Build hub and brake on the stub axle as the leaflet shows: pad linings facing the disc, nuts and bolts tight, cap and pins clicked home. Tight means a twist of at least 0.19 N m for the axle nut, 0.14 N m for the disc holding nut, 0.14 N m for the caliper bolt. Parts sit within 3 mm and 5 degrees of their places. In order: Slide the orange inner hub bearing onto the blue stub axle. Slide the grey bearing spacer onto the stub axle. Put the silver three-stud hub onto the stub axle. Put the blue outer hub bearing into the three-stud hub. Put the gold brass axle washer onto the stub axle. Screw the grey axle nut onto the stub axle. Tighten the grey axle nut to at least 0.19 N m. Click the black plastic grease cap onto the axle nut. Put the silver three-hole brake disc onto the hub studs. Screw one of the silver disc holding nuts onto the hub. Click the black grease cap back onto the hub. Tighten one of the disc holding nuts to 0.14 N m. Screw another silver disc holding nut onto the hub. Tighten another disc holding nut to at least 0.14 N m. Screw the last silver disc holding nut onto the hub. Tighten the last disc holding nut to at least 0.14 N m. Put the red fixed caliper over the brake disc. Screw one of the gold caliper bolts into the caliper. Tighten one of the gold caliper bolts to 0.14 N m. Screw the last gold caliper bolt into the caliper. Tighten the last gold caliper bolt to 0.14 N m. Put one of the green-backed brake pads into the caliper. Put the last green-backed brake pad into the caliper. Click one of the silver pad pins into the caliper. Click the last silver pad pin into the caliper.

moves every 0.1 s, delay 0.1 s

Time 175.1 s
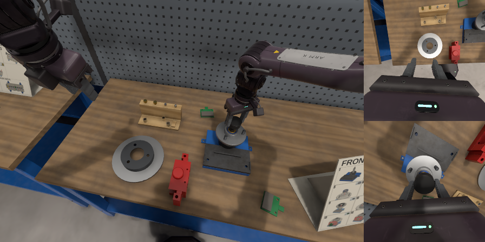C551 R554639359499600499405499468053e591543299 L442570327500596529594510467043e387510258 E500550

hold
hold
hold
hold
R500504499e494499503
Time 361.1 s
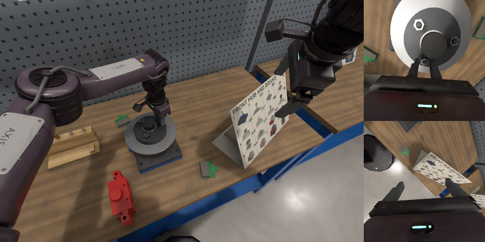C551 R558571328500596529520472594110e612510257 L476649369500600500436500577025e438556309 E500550

hold
L499499497
hold
L499499497500504499500
L499499497500523499500
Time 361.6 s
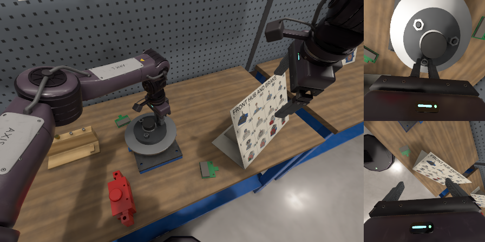C551 R558571328500596529520472594110e612510257 L476649369500600500437500577018e438556309 E500550

L499499497500543500500
L499499497500551500500
L499499498500553500500
L499499498500553500500
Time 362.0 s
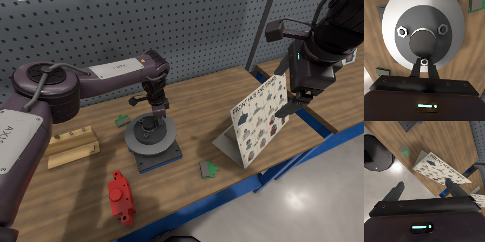C551 R558571328500596529520472594110e612510257 L476649369500600500495500600018e439553309 E500550

L499499498500553500500e510489500
L499499498500553500500
L499499498501553500500e504497500
L499499498501553500500
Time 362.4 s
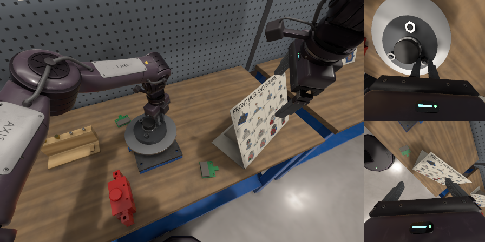C551 R559570328500596529520472594110e612509257 L476648369500600499569500572018e440548309 E500550

L499499498500553500500e505501501
L499499498500553500500e503506501
L499499498500553500500
L499499498500553499500e503503500
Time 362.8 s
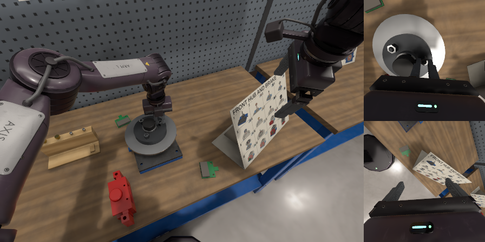C551 R559571328500596529520472594110e612510257 L476649369500600500600500500018e441547309 E500550

L500499498500549499500
L500499498500530500500
L500499498500511500500
hold
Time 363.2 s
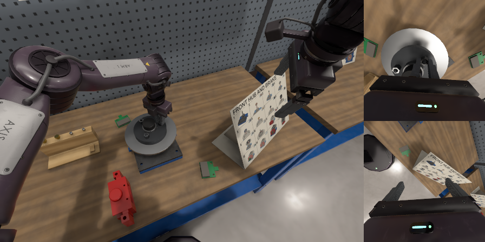C551 R559571328500596529520472594110e612510257 L476649369500600500584500445018e441547309 E500550

hold
L500499498500499499510
L500499498500499499507
hold
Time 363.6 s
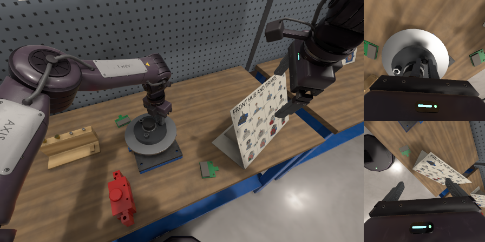C551 R559571328500596529520472594110e612510257 L476649369500600500584500445018e441547309 E500550

L500499498500500500500
hold
hold
L498500499
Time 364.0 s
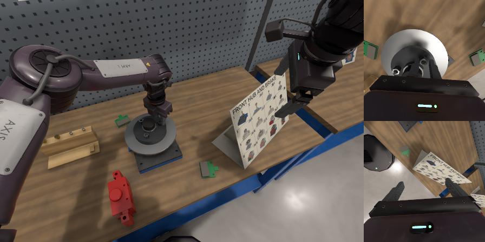C551 R558571328500596529520472594110e612510257 L476649369500600500583500445025e441547309 E500550

L498502499
L498504498
L498503498
hold
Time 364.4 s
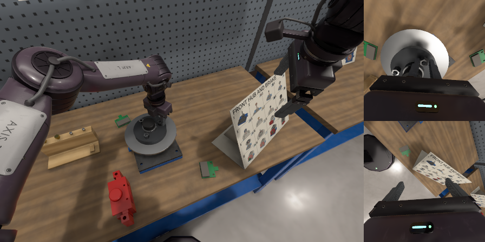C551 R558571328500596529520472594110e612510257 L476650369500600500584500445025e441548309 E500550

hold
hold
hold
L499499499500500500475
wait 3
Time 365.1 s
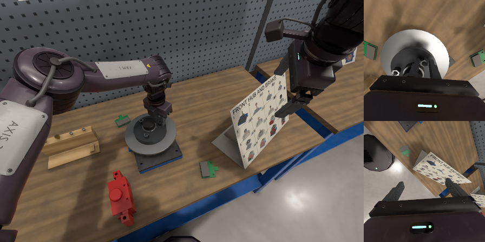C551 R558571328500596529520472594110e612510257 L476650369500600500584500445019e442548309 E500550

L499499498500503499500e501506500
L499499498500522499500e500508501
L499499498501542500500
L499499498501550500500e503501500
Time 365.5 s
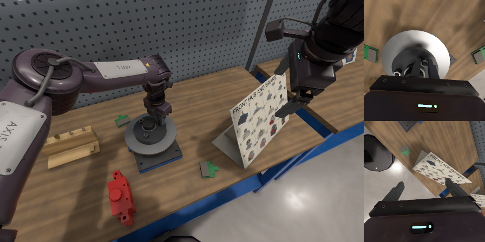C551 R559571328500596529520472594110e612509257 L476650369500600500568500427019e441548309 E500550

L499499498500551500500e504507500
L499499498500552500500e503506501
L499499498500549500500
L499499498500530500500
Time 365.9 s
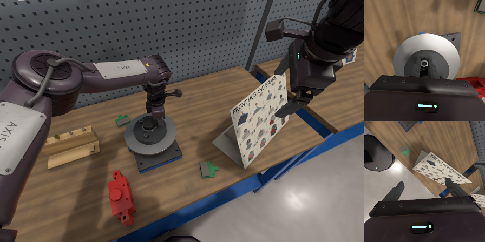C551 R558571328500596529520472594110e612510257 L476650369500600500497500400019e441548309 E500550

hold
hold
hold
L498499498500500500510
L498499498500500500507
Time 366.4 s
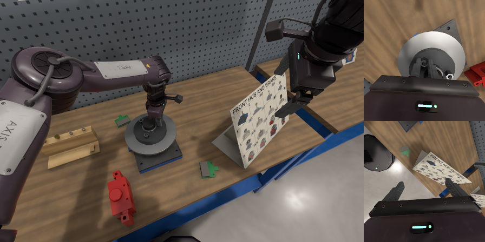C551 R558571328500596529520472594110e612510257 L476650369500600500480500402019e441548309 E500550

hold
hold
hold
hold
L499500499500490500500
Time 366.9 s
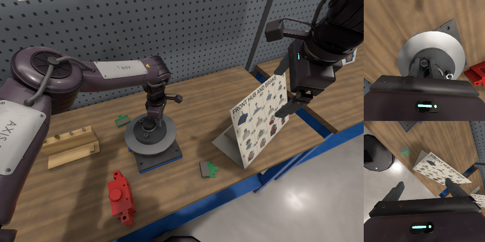C551 R558571328500596529520472594110e612510257 L476650369500600500480500402026e441548309 E500550

L500500499500471500500
L500499498500458500500
L498499498500455500500
L498500498500455499500
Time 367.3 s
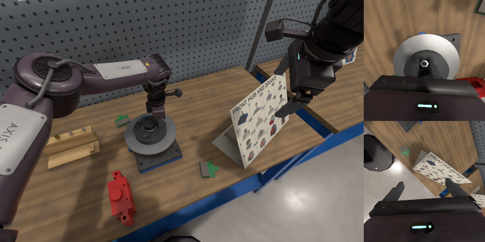C551 R558571328500596529520472594110e612510257 L476650369500600500534500406026e440552309 E500550

L498499498500455500500
L499499497500465500500
L500499498500483500500
hold
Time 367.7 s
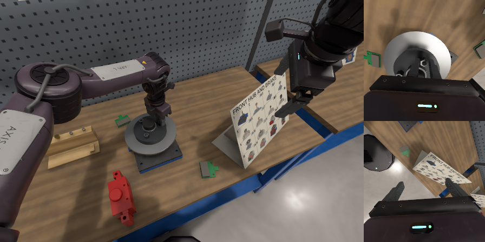C551 R558571328500596529520472594110e612510257 L476650369500600500575500434026e439555309 E500550

L499499498
hold
hold
L497499499
L497499499500500500475
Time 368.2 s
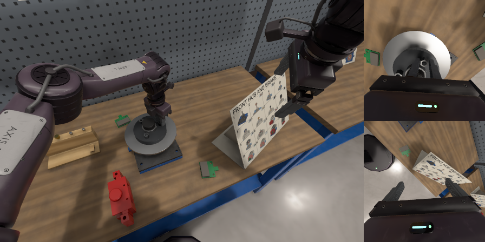C551 R558571328500596529520472594110e612510257 L475650369500600500575500434026e439555309 E500550

hold
hold
L498499499501500500500
hold
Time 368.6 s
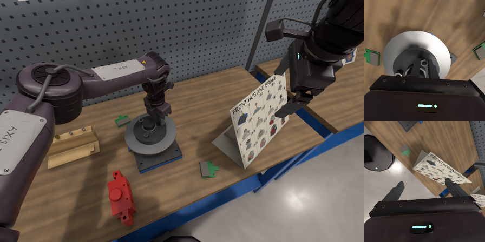C551 R558571328500596529520472594110e612510257 L475650369500600500575500434019e439555309 E500550

hold
L498499499500510500500
L498499499500529500500
L498499499501542500500
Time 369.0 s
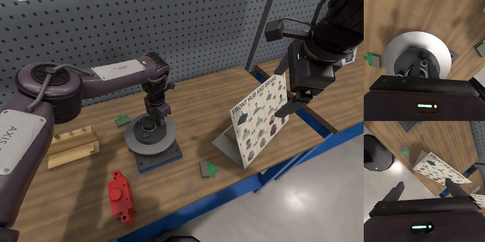C551 R558571328500596529520472594110e612509258 L475650369500600499560499420019e439554309 E500550

L498499499501546500500
L498499499500546500500
L498499499500546500500
L498499499500535500500
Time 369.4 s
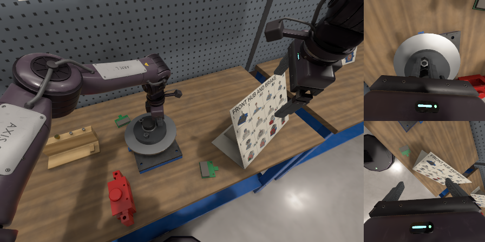C551 R558571328500596529520472594110e612510258 L475650369500600500495500400019e440549309 E500550

L498499499500517500500
hold
hold
L498499499500500500510
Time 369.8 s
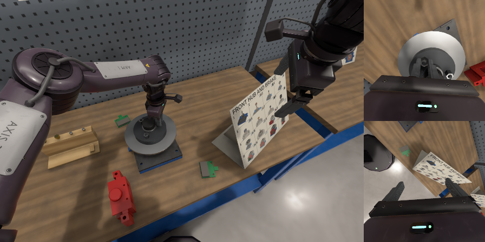C551 R558571328500596529520472594110e612509258 L475650369500600499480500402019e441548309 E500550

L498499499500500500507
hold
hold
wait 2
L499499498500496500500
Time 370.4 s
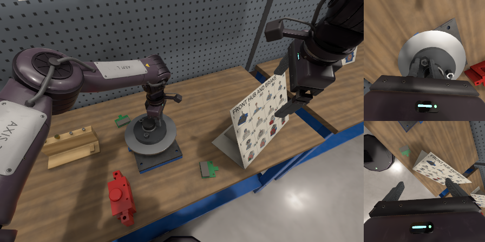C551 R558571328500596529520472594110e612510257 L475650369500600499480500402026e441548309 E500550

L499499498500480500500
L499499498500464500500
L498499498500456500500
L499500498500454500500
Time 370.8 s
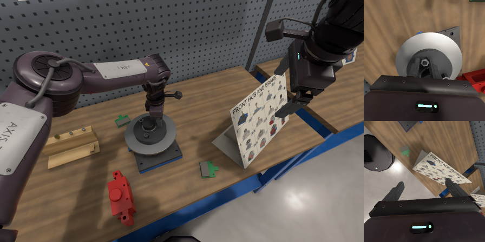C551 R558571328500596529520472594110e612510257 L475650370500600500517499402026e440551309 E500550

L499500498500455500500
L499499498500458500500
L498499498500474500500
L499499498500491500500
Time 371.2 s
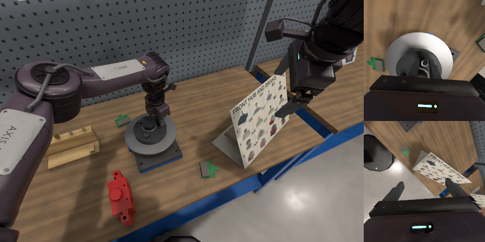C551 R558571328500596529520472594110e612510257 L475650369501600500573499432026e439555309 E500550

L499499498
hold
L499499498501501500475
hold
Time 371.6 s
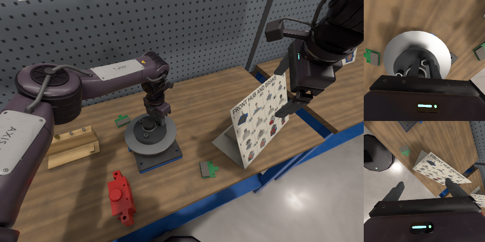C551 R558571328500596529520472594110e612510257 L475650369500600500575499434026e438555309 E500550

L499499498500500500500
hold
hold
hold
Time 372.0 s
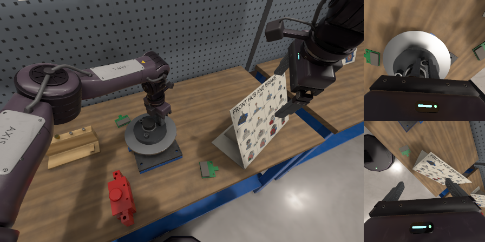C551 R558571328500596529520472594110e612510258 L475650369500600500575499434019e438555309 E500550

L498499499500503500500
L498500499500519500500
L498500499500537500500
L499500499501545500500
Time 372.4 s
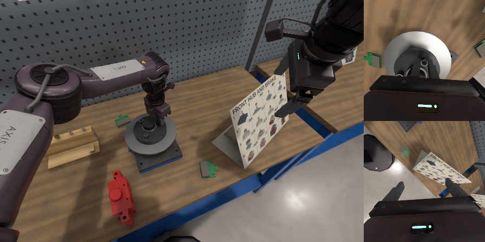C551 R558571328500596529520472594110e612510258 L475650369500600500560499420019e439553309 E500550

L499500499501546500500
L499500499500546500500
L498500499500542500500
L498500499500526500500
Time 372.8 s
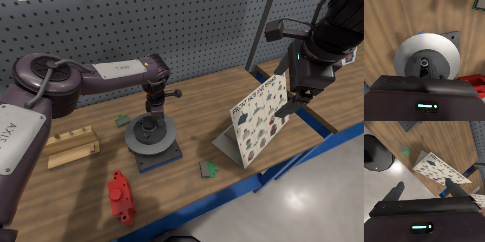C551 R558571328500596529520472594110e612510258 L476650369500600500495500400019e441549309 E500550

hold
L498500499501501500500
hold
hold
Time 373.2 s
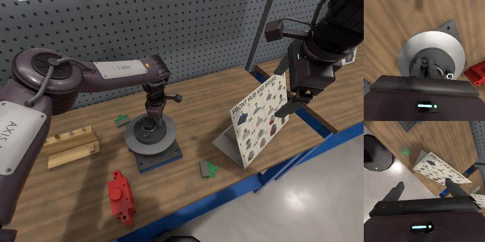C551 R558571328500596529520472594110e612510258 L475650369500600500480500402019e440548309 E500550

L498500499500500500510
L499500499500500500507
hold
hold
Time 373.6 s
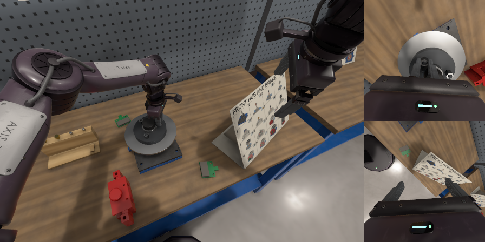C551 R558571328500596529520472594110e612510258 L475650369500600500480500402019e441548309 E500550

hold
hold
L499499498500496500500
L499498497500480500500
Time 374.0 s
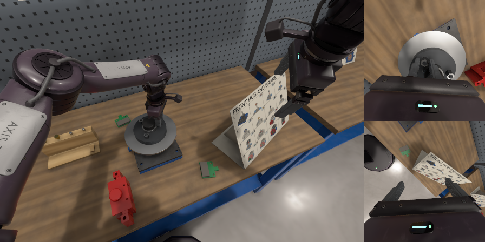C551 R558571328500596529520472594110e612510257 L476650369500600500482500402026e441549309 E500550

L498499498500464500500
L498499498500456500500
L499499498500455500500
L499499498500455500500
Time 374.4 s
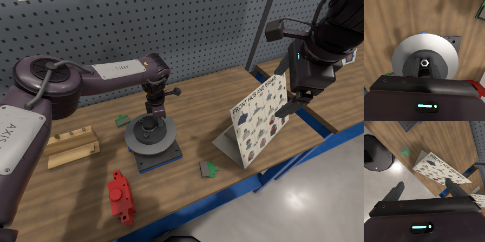C551 R558571328500596529520472594110e612510257 L476650369500600500542500409026e439553309 E500550

L499500498500457500500
L498499498500473500500
hold
L499499498
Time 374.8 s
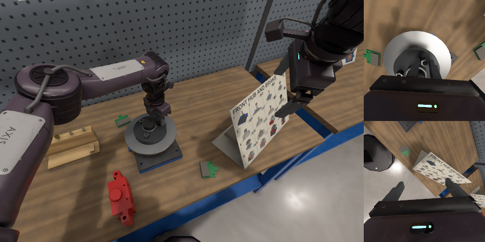C551 R558571328500596529520472594110e612510257 L475650369500600500575499434026e438555309 E500550

hold
hold
hold
L500499499500500500475
hold
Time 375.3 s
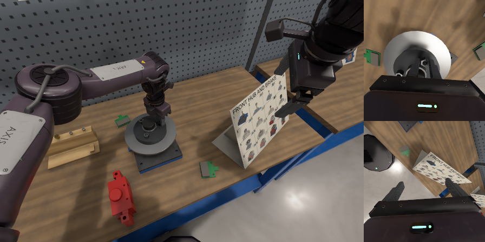C551 R558571328500596529520472594110e612510257 L476650369500600500575500434026e439555309 E500550

hold
hold
hold
hold
L498500498500503500500
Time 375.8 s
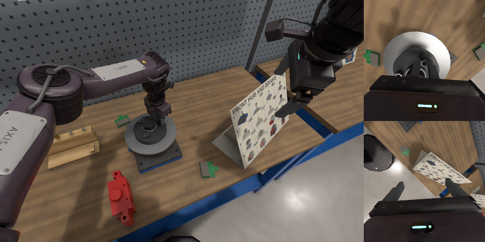C551 R558571328500596529520472594110e612510257 L476650369500600500575499434019e439555309 E500550

L498500498501519500500
L498500498501537500500
L498500498500544500500
L498500498500545500500
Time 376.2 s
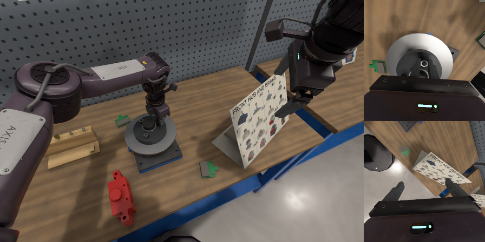C551 R558571328500596529520472594110e612510257 L476650369501600500545500411019e439553309 E500550

L498500499500546500500
L498500499500543500500
L497500499501526500500
L497500499501509500500
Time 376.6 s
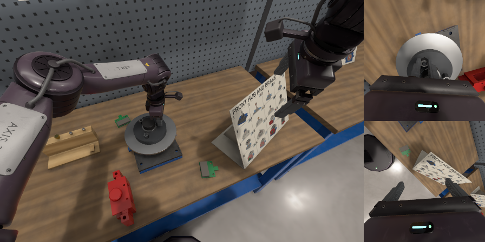C551 R558571328500596529520471594110e612509258 L476650369501600499484500401019e440549309 E500550

hold
hold
L499499498500500500500
hold
hold
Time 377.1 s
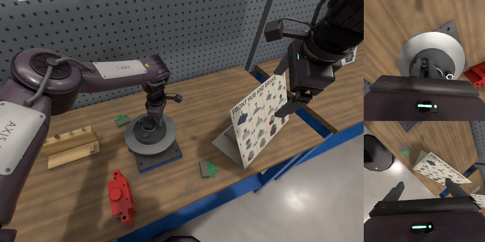C551 R558571328500596529520472594110e612509258 L476650369501600500480500402019e440549309 E500550

hold
L498499498500500500510
L498499498500500500507
hold
hold
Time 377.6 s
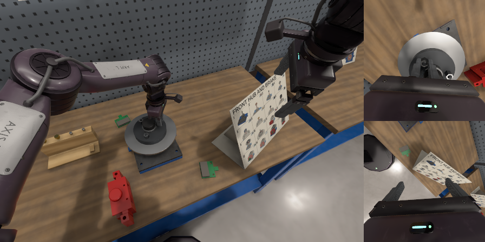C551 R558571328500596529520472594110e612510257 L476650369501600500480500402022e440548309 E500550

hold
hold
L500500499500499500500
L499500499500484500500
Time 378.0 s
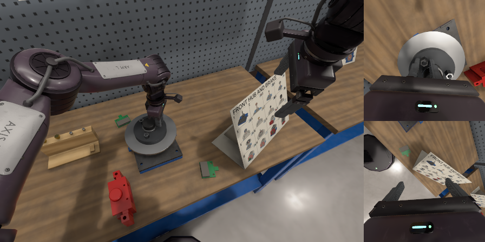C551 R558571328500596529520472594110e612510257 L476650369501600500481500402026e441549309 E500550

L498499499500466501500
L498499499500457500500
L499500498500455500500
L498499498500454500500
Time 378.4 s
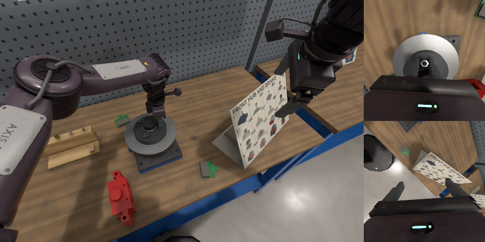C551 R558571328500596529520472594110e612510257 L476650369500600500539500408026e440553309 E500550

L499499498500456500500
L498499499500470500500
hold
L499499498500498500500
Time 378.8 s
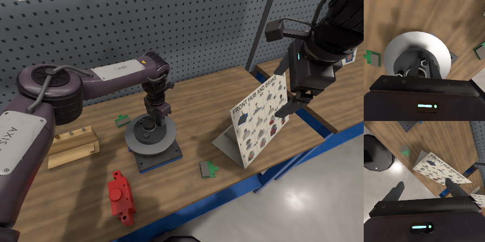C551 R558571328500596529520472594110e612510257 L476650369500600500575499434026e439556309 E500550

hold
hold
hold
L498499498500500500475
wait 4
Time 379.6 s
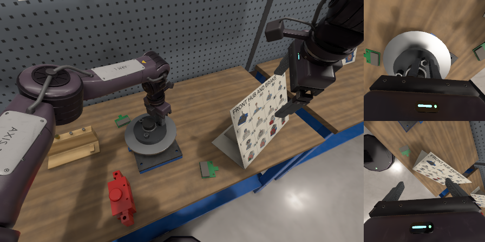C551 R558571328500596529520472594110e612510257 L476650369500600499575499434020e439556309 E500550

hold
hold
hold
L497499500501512500500
L497499501501524500500
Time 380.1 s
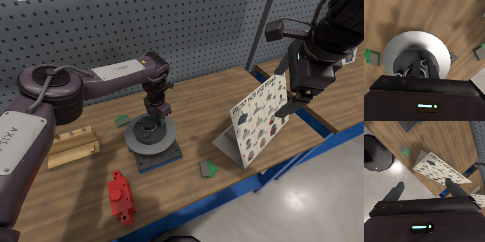C551 R558571328500596529520472594110e612510258 L476650369500600499574499432019e439555309 E500550

L497499501501529500500
L497499501501530500500
L497499499501530500500
L497499499501528500500
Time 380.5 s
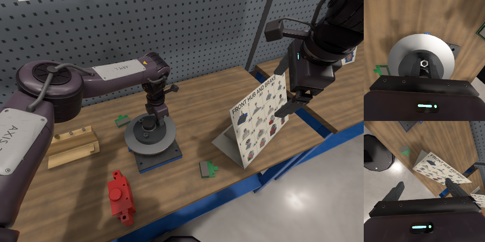C551 R558571328500596529520472594110e612509258 L475650370501600500540499408021e439553310 E500550

L497499499500518500500
L498499499
hold
hold
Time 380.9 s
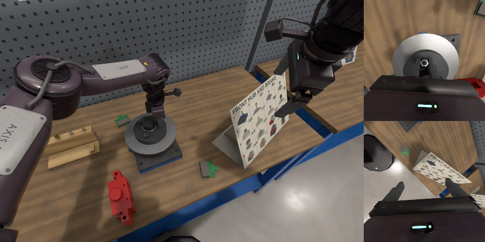C551 R558571328500596529520472594110e612509258 L475650369501600499520499402021e440552309 E500550

L498499499501501501510
L498499499501501501504
hold
hold
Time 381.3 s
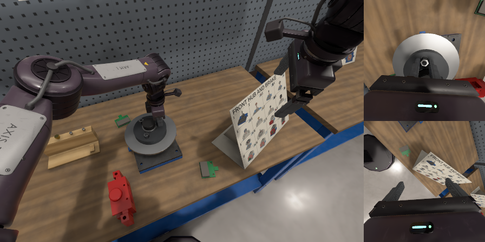C551 R558571328500596529520472594110e612510257 L475650370500600500520500402031e440551309 E500550

hold
hold
hold
hold
L499499498
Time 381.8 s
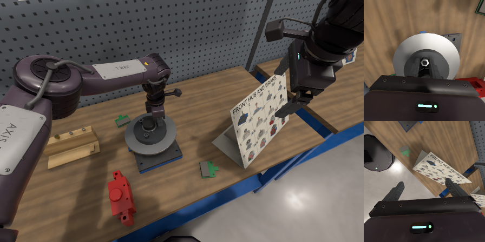C551 R558571328500596529520472594110e612510257 L475650369500600500519500402025e440551309 E500550

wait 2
R499497498 L499497498
R499490498e498491503 L499490498e504493500
R498482499e498482503 L499482498e504485500
R498476498e498477503 L499476498e503481500
